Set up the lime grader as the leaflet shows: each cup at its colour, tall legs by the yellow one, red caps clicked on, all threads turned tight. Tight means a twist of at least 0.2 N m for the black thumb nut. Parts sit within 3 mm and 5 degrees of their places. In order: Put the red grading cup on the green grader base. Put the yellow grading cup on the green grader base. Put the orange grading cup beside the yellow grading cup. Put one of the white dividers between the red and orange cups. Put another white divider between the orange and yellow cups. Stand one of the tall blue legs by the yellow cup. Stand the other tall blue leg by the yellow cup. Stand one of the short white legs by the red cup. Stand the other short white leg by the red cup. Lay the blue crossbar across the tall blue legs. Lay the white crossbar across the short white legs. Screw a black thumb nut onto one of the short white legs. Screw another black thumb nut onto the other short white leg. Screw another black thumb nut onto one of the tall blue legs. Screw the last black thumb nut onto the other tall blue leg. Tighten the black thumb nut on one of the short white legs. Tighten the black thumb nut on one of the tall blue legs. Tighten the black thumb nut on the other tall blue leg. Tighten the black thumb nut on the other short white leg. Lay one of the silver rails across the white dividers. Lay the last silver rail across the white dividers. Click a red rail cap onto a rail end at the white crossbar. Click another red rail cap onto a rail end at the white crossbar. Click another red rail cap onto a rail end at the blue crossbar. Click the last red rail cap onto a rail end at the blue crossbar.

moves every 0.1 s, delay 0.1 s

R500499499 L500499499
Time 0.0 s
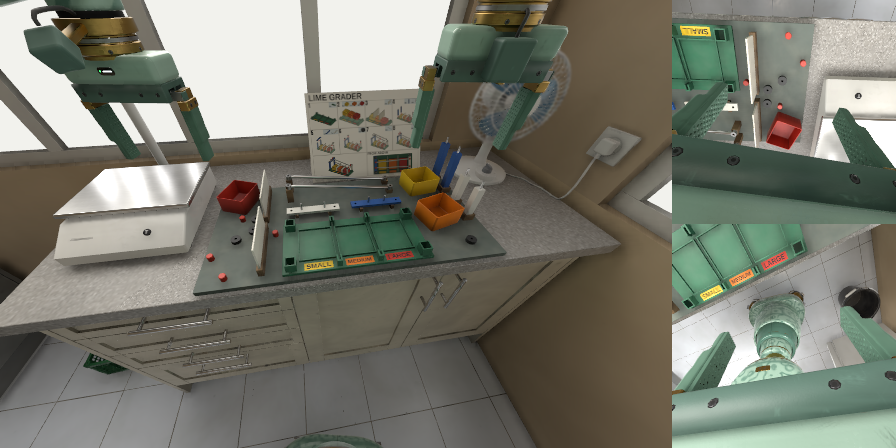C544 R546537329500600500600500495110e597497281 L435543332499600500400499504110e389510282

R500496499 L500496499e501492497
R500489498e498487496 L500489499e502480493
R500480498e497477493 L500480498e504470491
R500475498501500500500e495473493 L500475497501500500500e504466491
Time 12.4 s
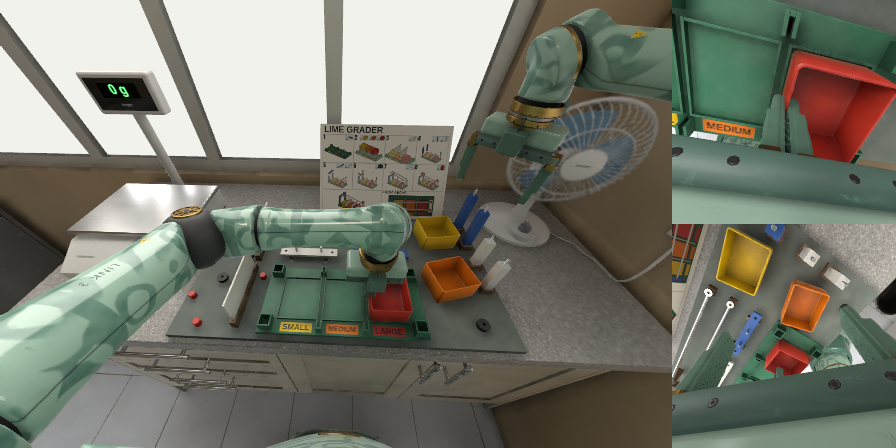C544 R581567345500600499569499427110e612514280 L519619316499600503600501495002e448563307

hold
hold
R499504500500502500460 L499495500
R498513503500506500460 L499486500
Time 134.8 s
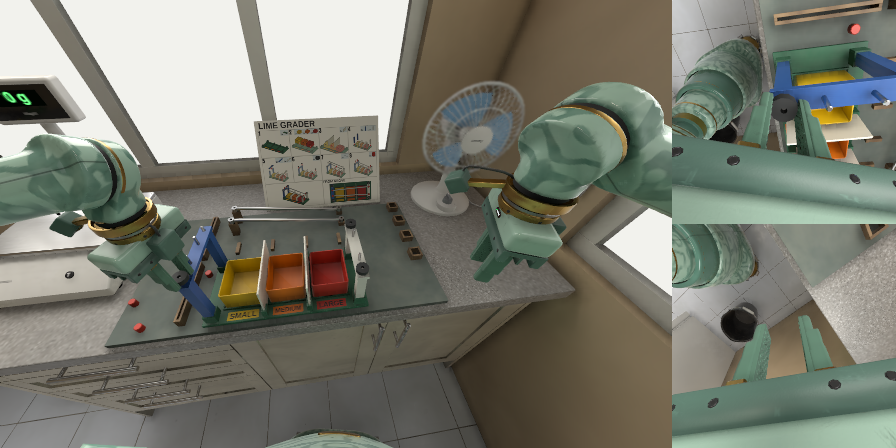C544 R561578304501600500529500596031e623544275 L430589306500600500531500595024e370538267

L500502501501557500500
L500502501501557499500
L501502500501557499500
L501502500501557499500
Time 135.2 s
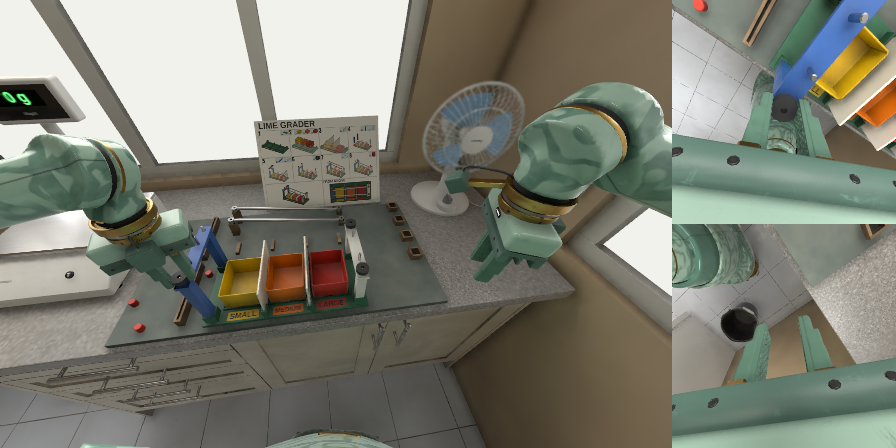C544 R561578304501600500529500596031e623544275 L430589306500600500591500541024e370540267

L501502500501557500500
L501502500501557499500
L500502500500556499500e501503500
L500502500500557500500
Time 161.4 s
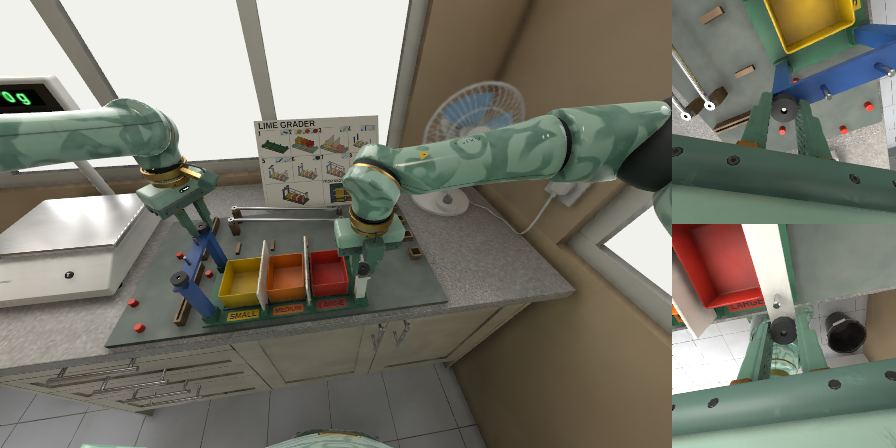C544 R516598317501600499599499515025e583523300 L425590338500600500451500413025e382524282

R500499500500509500500 L500500499500509500500
R500499500500524500500 L500500499500525500500
R500499500500539500500 L500500499500540500500
R500499499500550500500 L500500499500550500500
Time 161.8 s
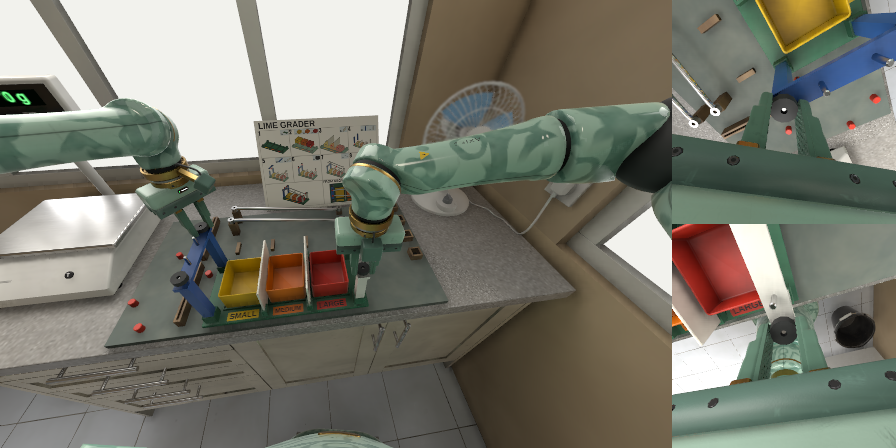C544 R516598317501600499600499499025e583523300 L425590338499600500437500422025e381525282

R500499499500555500500e503512501 L500500500501554500500
R500499499500556500500 L500500500501556500500
R500500499499557500500 L500500499501557500500
R500500499499557500500 L500500499500557500500
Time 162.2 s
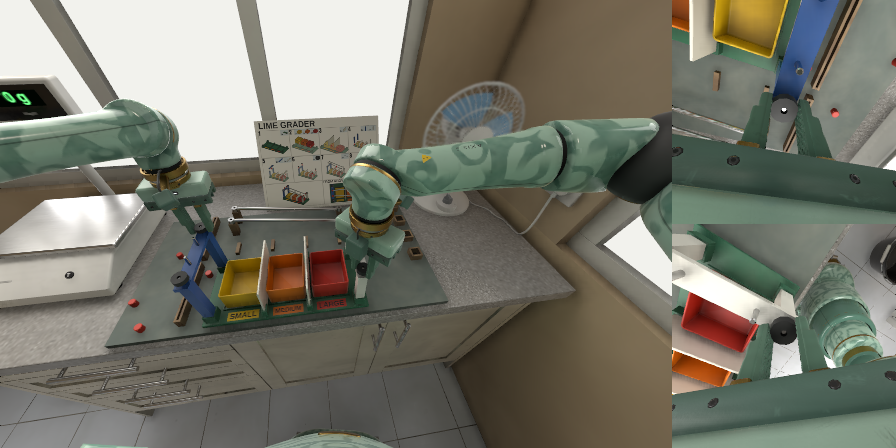C544 R516598317500600499571499430025e584528301 L425590338500600501401500488025e380529282

R500500499499556500500 L500499500500557500500
R500499499499556500500 L501499500501556500500
R500499499499557500500 L501499499501556500500
R500499499499556500500 L500500499501556500500
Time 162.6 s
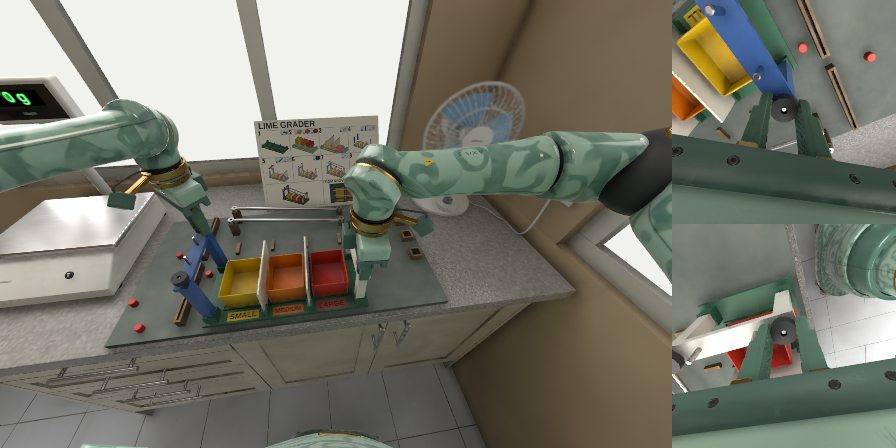C544 R516598317500600499495499400025e585532301 L425590338500600501425500566025e380533282

R500499499499556500500 L500500499500557500500
R500499499499557500500e500515501 L500499499500557500500
R499499499499557500500 L500499499501557500500e499506499
R499500499499557500500 L500499499501557500500
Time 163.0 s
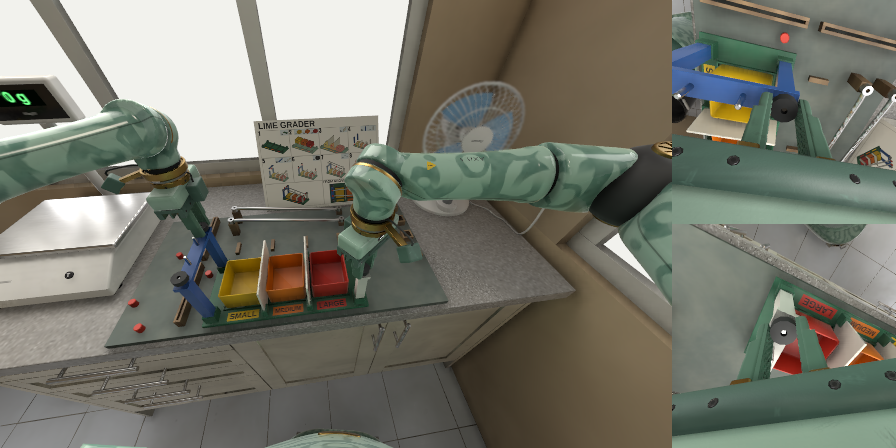C544 R516598317500600500423500436025e586537301 L426590338500600500498500600025e380537282

R499499499500556500500 L500499499501556500500
R500500499500556501500 L500500499501557500500
R500500500500557501500 L500500500501557500500
R500499500500557501500e501518499 L500499500500557500500
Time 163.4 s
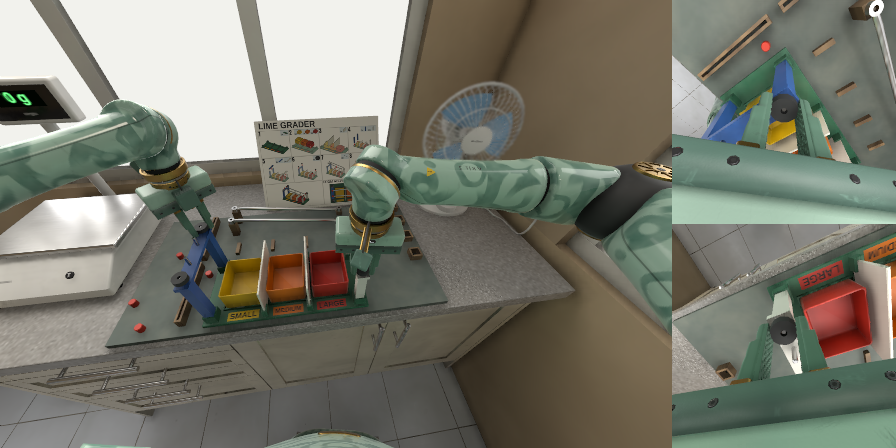C544 R516598317500600500401500514025e586543301 L425590338501600500573500568025e380541282

R499499500500557500500 L500499500500557500500
R499500500500556500500 L500499499501556500500
R500500500500556500500 L500499499501556500500
R500499500500556501500 L500500499501557500500
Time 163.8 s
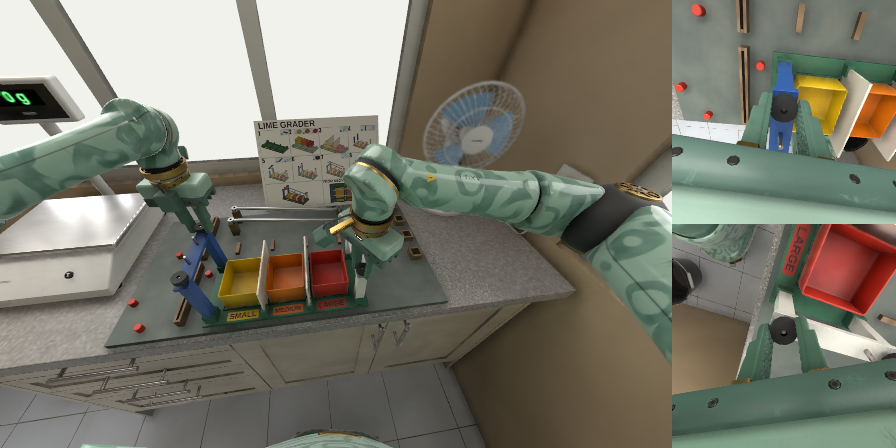C544 R516598316500600500444500583025e585549301 L425590338500600499600500492025e380545282

R500499500500553501500 L500500500500553500500
R500499500500546500500 L500500500500546500500
R500500500500533500500 L500499499500533499500
R500500500500516500500 L500499499500516499500
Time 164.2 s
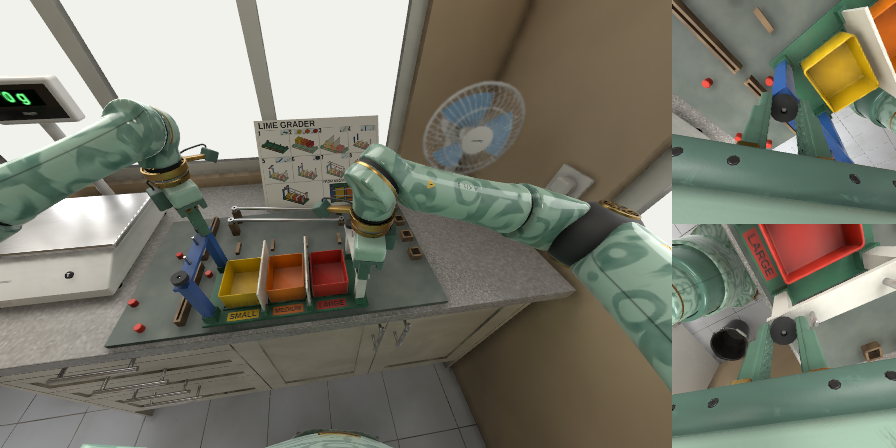C544 R516598317500600501517499599025e585555300 L425590338499600499566500425025e381549283

L501499499500504500500
hold
hold
hold
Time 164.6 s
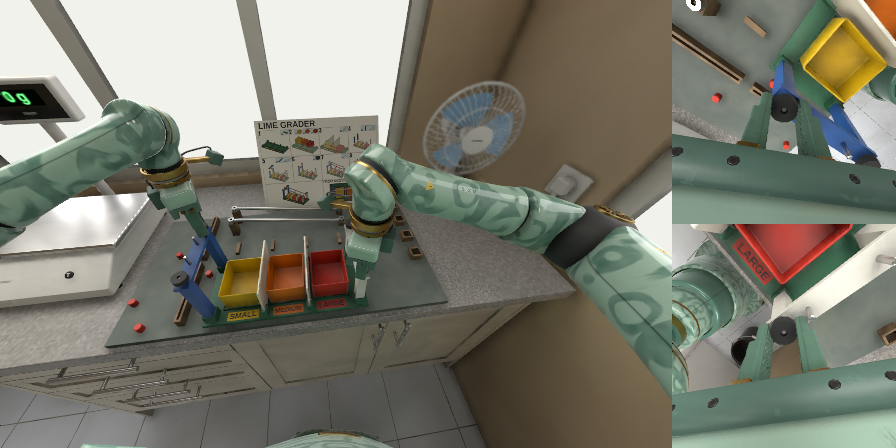C544 R516598317500600500531499595025e584556300 L425590338499600499555500416025e381550283

R500499499500500500510 L500499499500500500510
R500499499500500500506 L500499499500500500506
hold
hold
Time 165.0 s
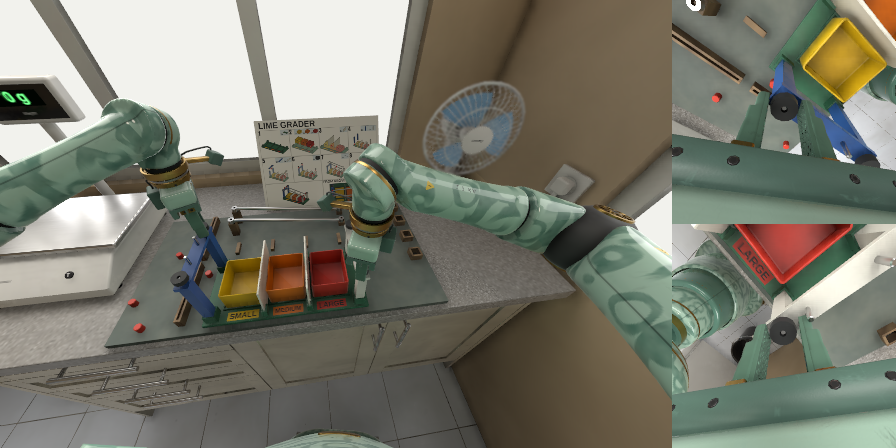C544 R516598317500600500531500595031e584556300 L425590338499600500555500416031e381550283

R500500500500497500500 L500500500500497500500
R500500500501483500500 L500500500500483500500
R500499499501468500500 L500499499500468500500
R500499499500455500500e503490501 L500499499499455499500
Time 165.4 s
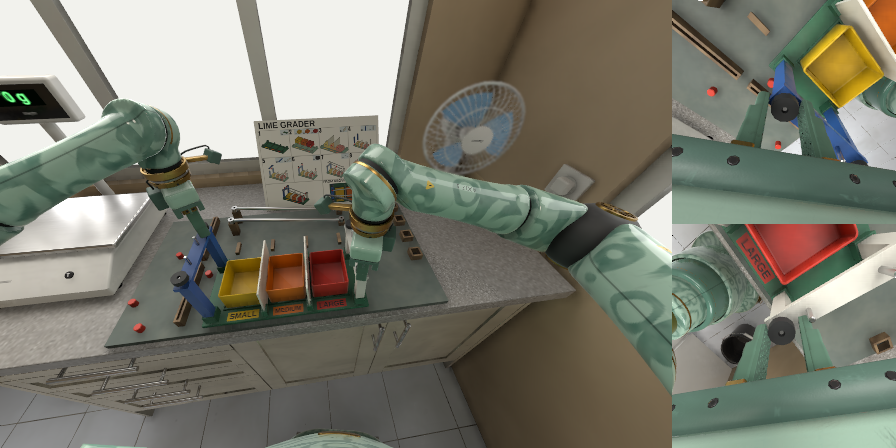C544 R516598317500600501514499599031e584555300 L425590338499600499568500427031e381549283

R500499499500448500500 L500499499499447499500
R501500499501445500500 L500500500500444500500
R501499499501443500500 L501500500500444500500
R500499499500443500500 L501499499499444500500
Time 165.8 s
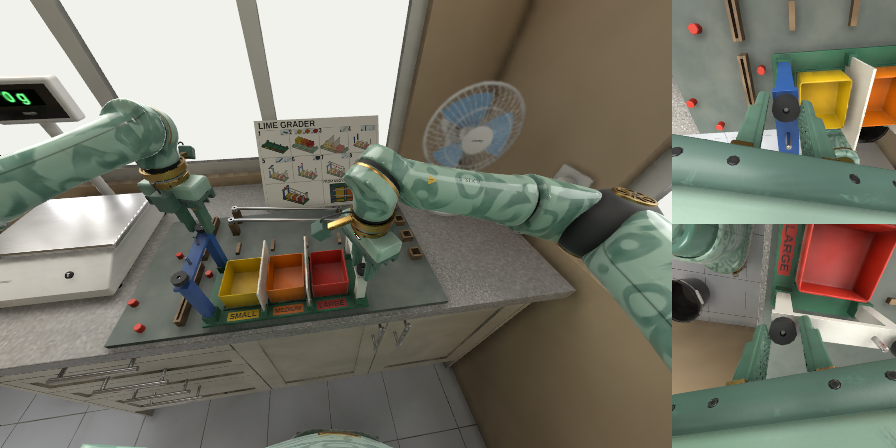C544 R516598317500600501442499581031e586550301 L425590338500600500600500495031e380545282

R499499500500443500500 L500499499499443500500
R500500500501443500500 L500499500499443500500
R500500499501444500500 L500500500499443500500
R500499499500444501500 L500499499500443500500
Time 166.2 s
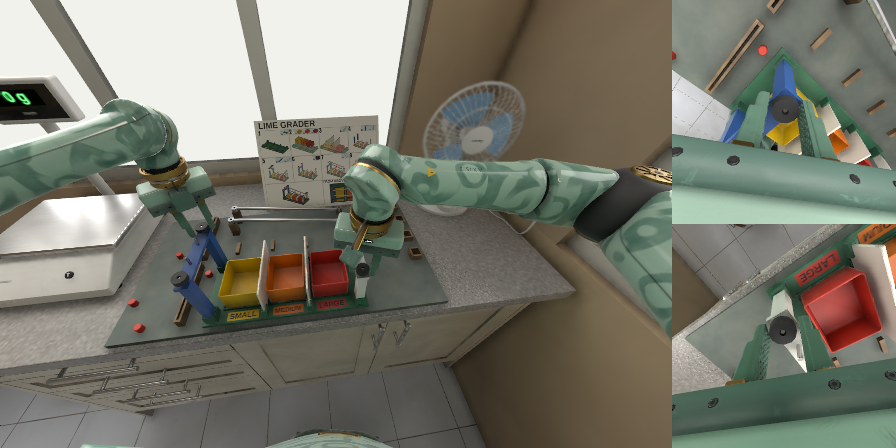C544 R516598317500600500401500511031e586543301 L426590338501600500571500570031e380541282

R500499499500443501500 L500499499500443500500
R501500499501444500500 L500499500499444500500
R500500499501444500500 L500500500499444500500e501489501
R500499500501444500500 L500500500499443500500
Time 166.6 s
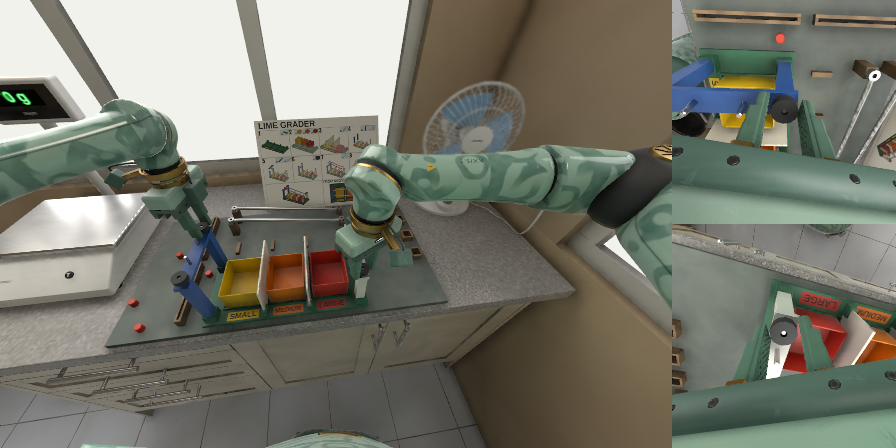C544 R516598316500600500425500434031e586537301 L425590338500600500496500600031e379538282

R500499500500443500500 L500499499500443500500
R500499499500443500500 L500499499500444500500
R500500499500444501500 L500499499499443500500
R501499500500444501500 L500499500499444500500
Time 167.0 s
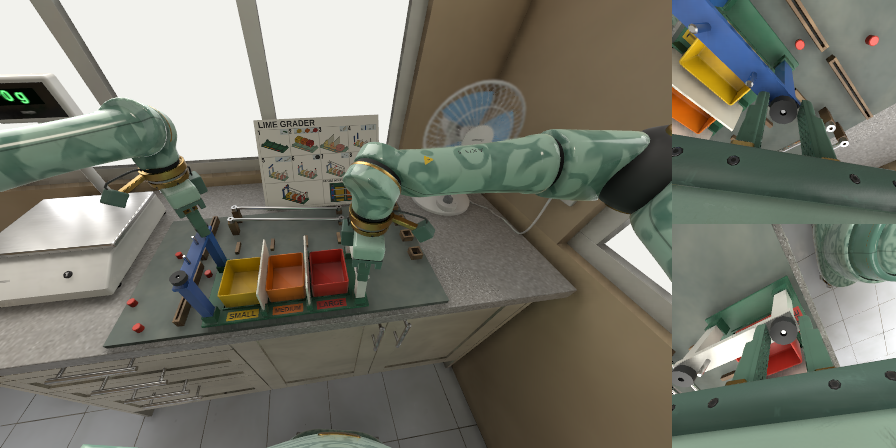C544 R516597316500600499498499400031e585531301 L425589338500600501423499564031e380533281

R501499500501443500500 L501499500500443500500
R500499500501443500500 L500500499500443500500
R500500499500444500500 L500500499499444499500
R500500499500443500500 L500499499499443499500e503486500
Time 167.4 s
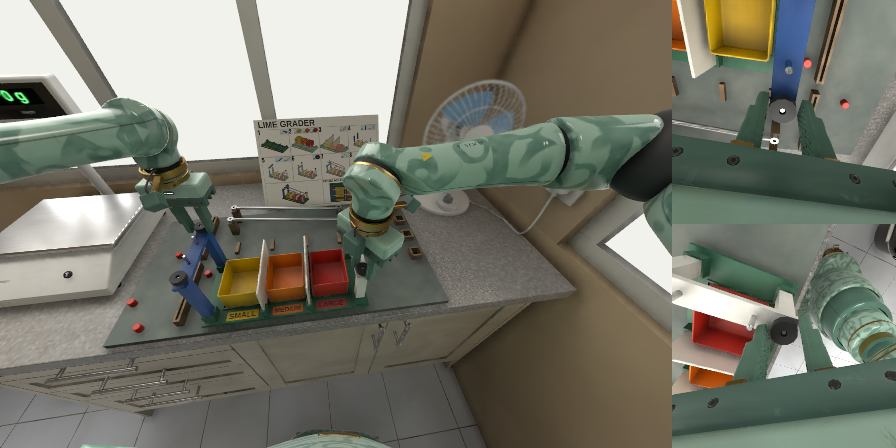C544 R516597316501600499573499432031e584526300 L425589338499600501401499486031e380529281

R500500500501445500500 L501499500500445500500
R501499500501451500500 L501499500500450500500
R500500499500460500500 L500500499500459500500
R500499499500476500500 L500499499500476500500
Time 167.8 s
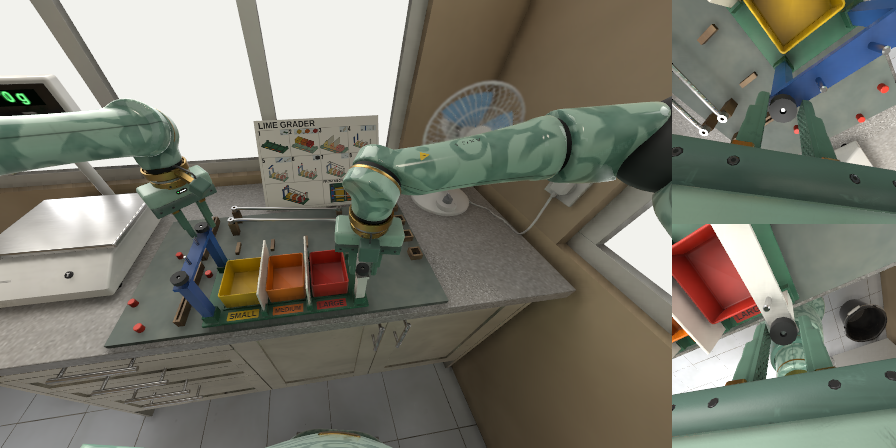C544 R516598317501600500600499501031e583523300 L425590338499600500439500421031e381525282

R500499500500491500469 L500499499500492500469
hold
hold
R500500499
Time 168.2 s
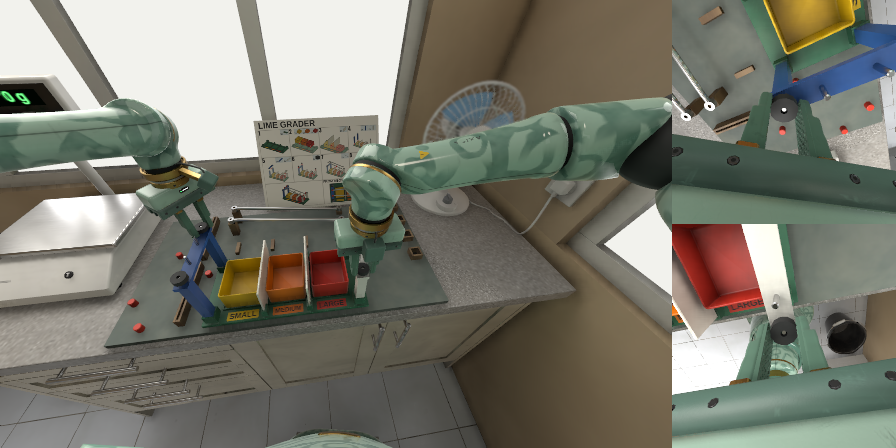C544 R516598317501600500599499515026e582522300 L425590338499600500451500413026e381524281

R500500499500503500500 L500500500500503500500
R500500499500516500500 L500500500500517500500
R500500499499532500500 L500500500500532500500
R500500499499545500500e504511501 L500500499500545500500e499504500
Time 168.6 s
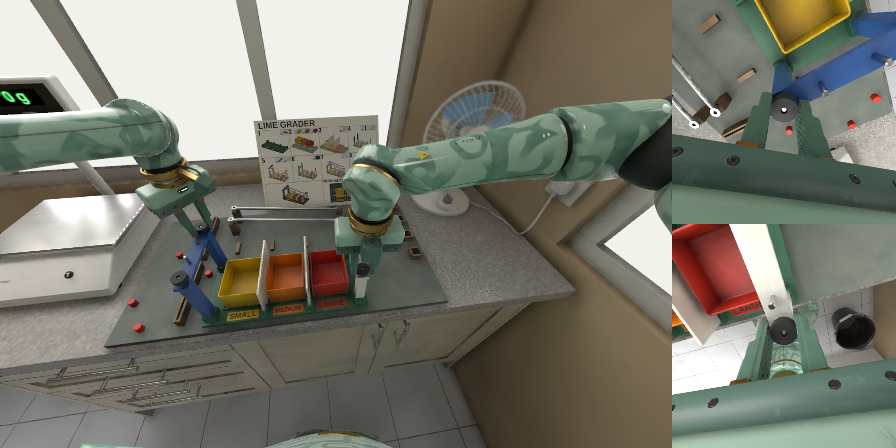C544 R516598317501600500600499499026e582522300 L425590338499600500437500423026e381524282

R500500499499553500500 L500500499501553500500e497509499
R500500499499557500500 L500500499501556500500
R500500499499557500500 L500500500501557500500
R500500499499556500500 L500500500500557500500
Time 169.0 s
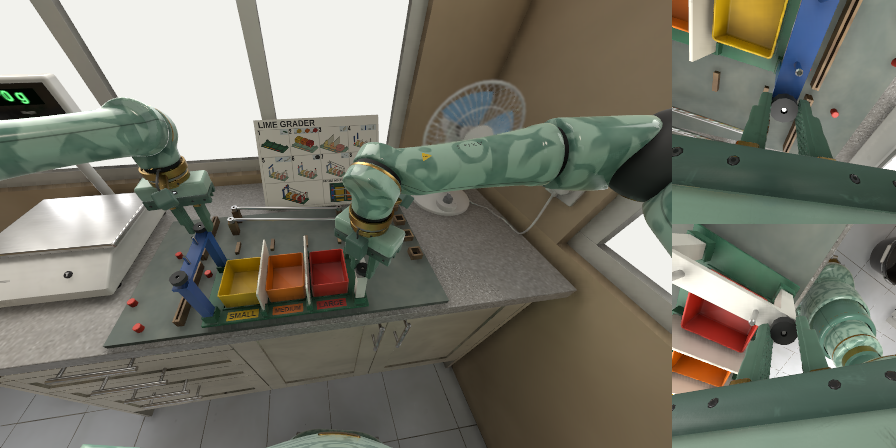C544 R516597316500600499571499429026e584526300 L425589337499600501401499488026e380528281

R500500499499557500500 L500500500500557500500
R500500499499557500500 L501500499501557500500
R500500499499557500500 L501500499501557499500
R500500499499557500500 L500500499500556499500
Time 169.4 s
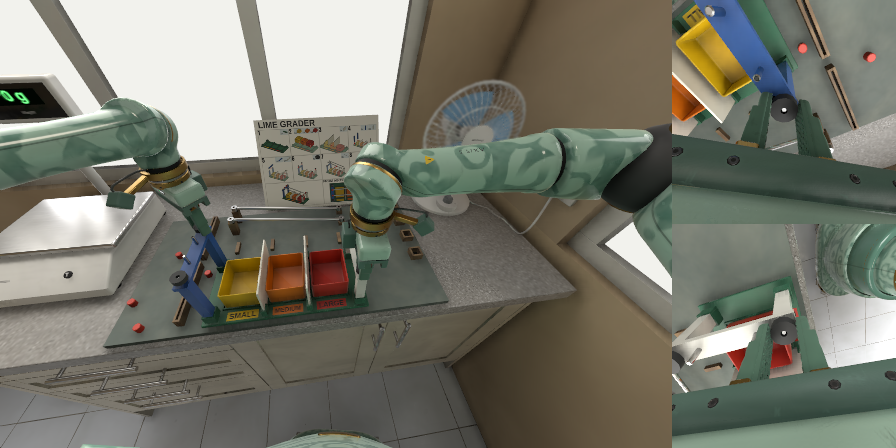C544 R516597316500600500495500400026e585530301 L425589338499600501425499566026e380532281

R500500499499556500500 L500500499500556500500
R500500499499557500500 L501500499500557500500
R500500499499556500500e502516500 L500499499500557500500
R500499499499556500500 L500499499500557500500
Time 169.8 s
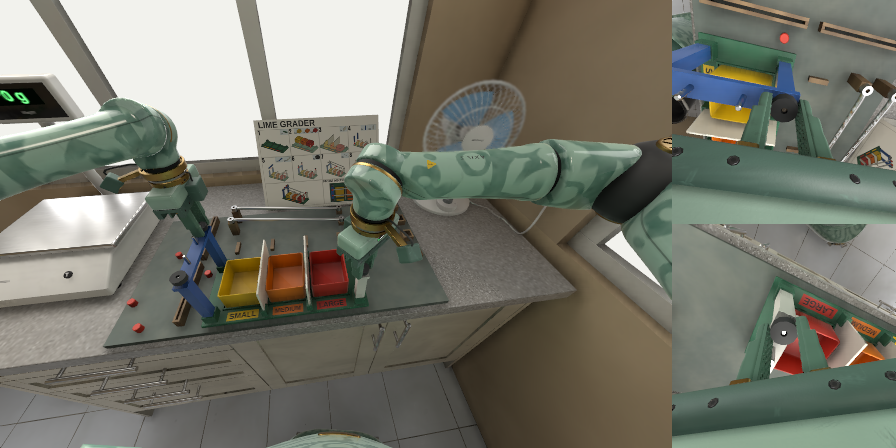C544 R516598317500600500423500437026e586535301 L425589338500600500499500600026e379536282

R500499499499556501500 L500499499501556500500
R499500499499557501500 L500500499501557500500
R499500499499556501500 L500500499500556500500
R499499500499556501500 L500499499500556500500
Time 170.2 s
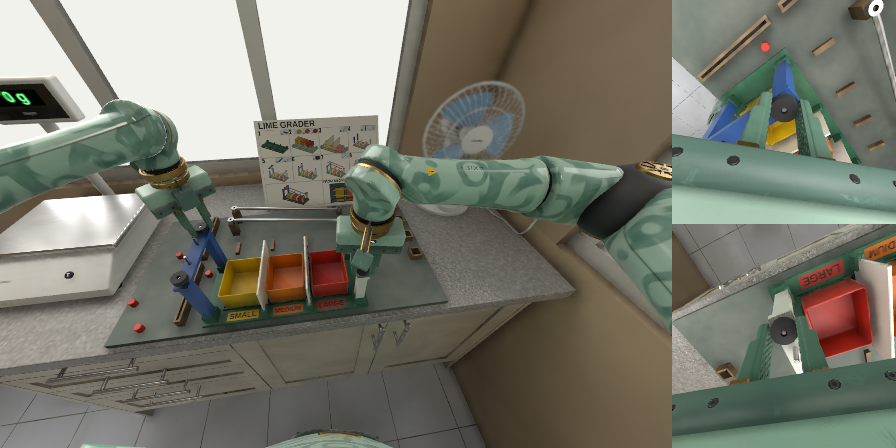C544 R516598317500600501401500515026e586542301 L425590338500600500573500568026e379541282

R499499500500556501500 L500499499500556500500
R499499500500557500500 L500499499501557500500e501506501
R499499500500557500500 L500499499501557500500
R499500500500556501500 L500499499500556500500
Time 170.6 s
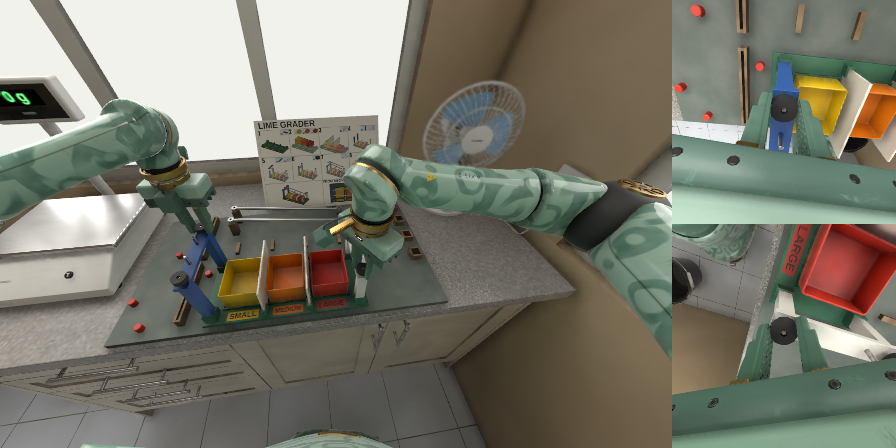C544 R516598317501600500444500583026e586547301 L425590338500600500600500492026e380544282

R500500500500555501500e499521497 L500500500500556500500
R500499500500549501500 L500500500500550500500
R500499500500541500500 L500499499500541500500
R500499500500524500500 L500499499500524500500
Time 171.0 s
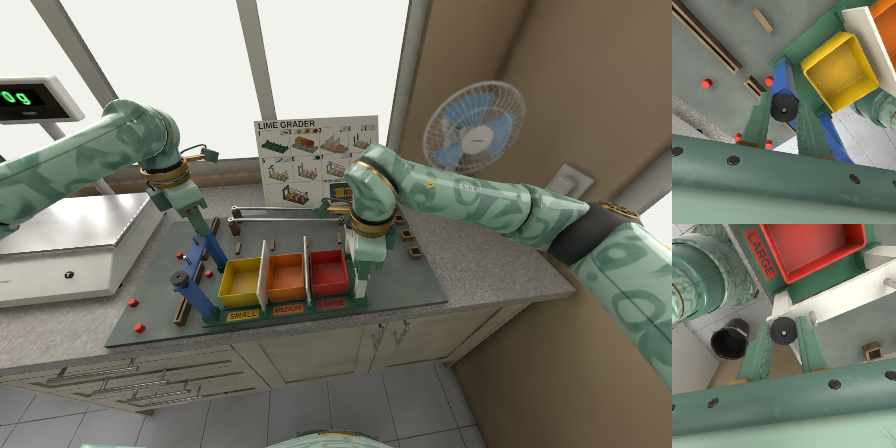C544 R516598316500600500517500599026e585555300 L425590338500600499566500425026e381548283

R500500500501509500500
L500499499500501500500
hold
hold
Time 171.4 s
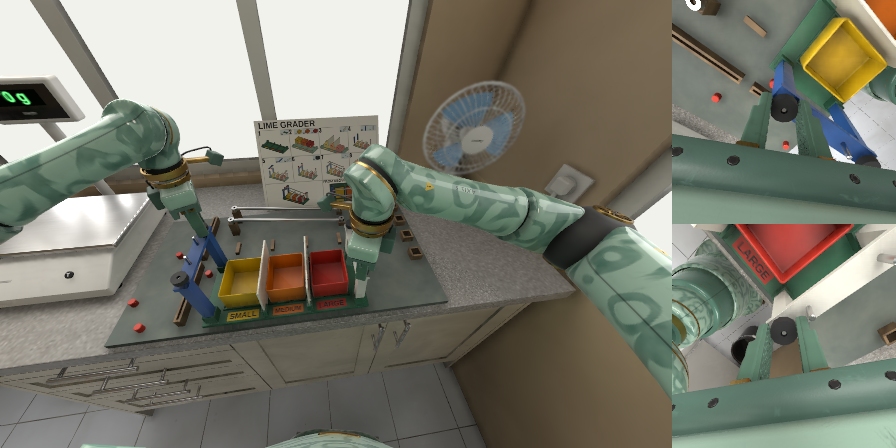C544 R516598316501600500531500595026e584556300 L425590338499600500555500416026e381549283

R500499500501500500510 L500499500500500500510
R500499500501500500505 L500499500500500500505
hold
hold
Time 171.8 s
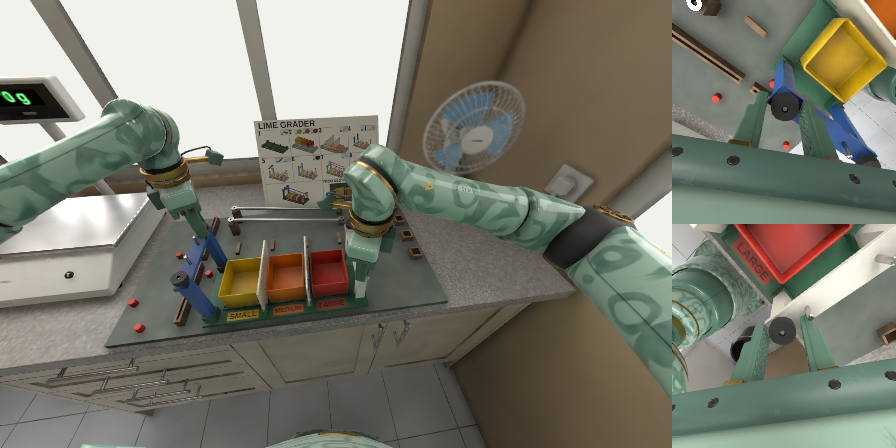C544 R516598317501600501531499595031e584556300 L425590338499600500555500416031e381549283

R500500499500497500500 L500500499500497500500
R500500499500482500500 L500500499500483500500
R500499500500466500500 L500500499499466500500
R500499499500452500500 L500499500499452500500
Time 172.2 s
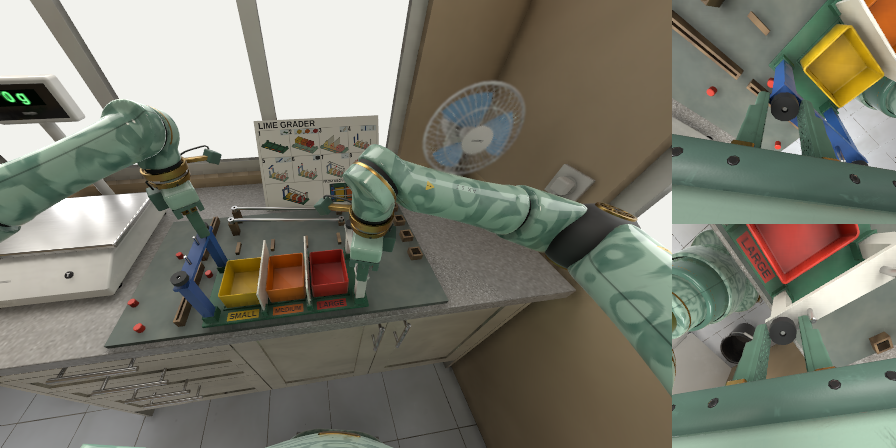C544 R516598317501600501514499599031e584555300 L425590338500600500568500427031e381549283

R500499499500444500500 L501499500500443500500
R500500499501440500500 L501499499500440500500
R500500500501440501500 L500500499500440500500
R500500499500440500500 L500500499499440500500
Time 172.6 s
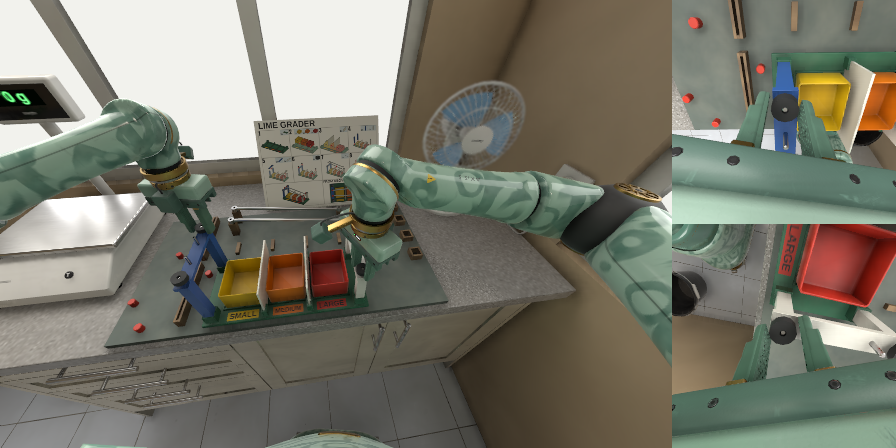C544 R516598317500600501437499577031e586549301 L425590338500600499600500501031e380544282

R500499499500440500500 L500499500499440499500
R500499499501440500500 L500499500500440500500
R500499499501440501500 L500499499500440500500
R500499499500440500500 L501499499499440500500
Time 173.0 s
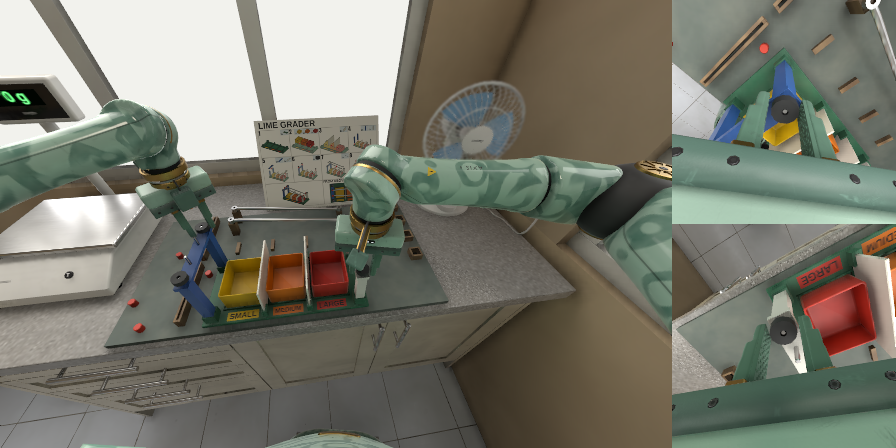C544 R516598316500600500400500500031e586541301 L426590338500600500563500578031e380541282

R501500500500440500500 L500500500499440500500
R500500500501440500500 L500500500499440500500
R500499500501440501500e501491499 L500499500500439500500
R500499499500440501500 L500499499500440500500
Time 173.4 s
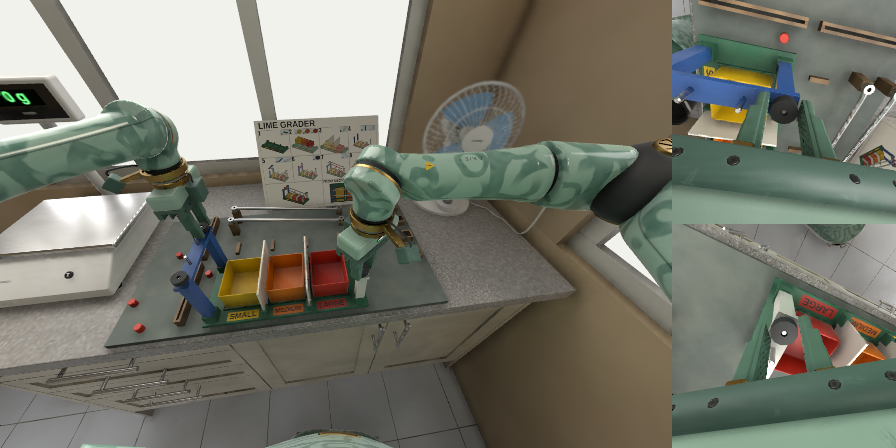C544 R516598317500600500437500422031e586535301 L425590338500600500479500598031e380537282

R501500499500440500500 L500499499499440500500
R500500500501439500500 L500500499499439500500
R500499500501440500500 L500499500499440500500
R500499499500439500500 L500499500500440500500
